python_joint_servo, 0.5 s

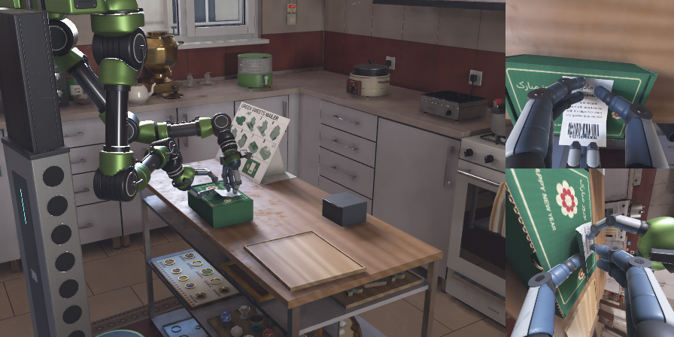R joints -36 -21 116 -19 -79 50, 430 -117 919, 88 -20 -42, 41 -9 91, 17, tips 0 -17 146, 12 17 147, -12 17 147. L joints -32 25 70 38 -80 107, 509 -136 895, 4 -1 -100, -22 -98 0, 13, tips 0 15 143, 12 -14 145, -12 -15 144. Torso joints 699. Base. Camera -699 -1702 1631, 61 73 -32, 77 -64 0
right.servo_j([-0.626, -0.367, 2.024, -0.325, -1.381, 0.869])
right.gripper.move(0.017)
right.move_thumb(0.000, -0.017, 0.146)
right.move_index(0.012, 0.017, 0.147)
right.move_middle(-0.012, 0.017, 0.147)
left.servo_j([-0.561, 0.432, 1.220, 0.661, -1.399, 1.870])
left.gripper.move(0.013)
left.move_thumb(0.000, 0.015, 0.143)
left.move_index(0.012, -0.014, 0.145)
left.move_middle(-0.012, -0.015, 0.144)
torso.move(0.699)
base.move(0.000, 0.000, 0.000)

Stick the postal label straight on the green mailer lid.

right.servo_j([-0.622, -0.363, 2.020, -0.324, -1.381, 0.865])
right.move_thumb(0.000, -0.017, 0.145)
right.move_index(0.012, 0.016, 0.147)
right.move_middle(-0.012, 0.018, 0.147)
left.servo_j([-0.560, 0.430, 1.202, 0.659, -1.387, 1.861])
left.gripper.move(0.016)
left.move_thumb(0.000, 0.016, 0.144)
left.move_index(0.012, -0.017, 0.146)
left.move_middle(-0.012, -0.017, 0.146)
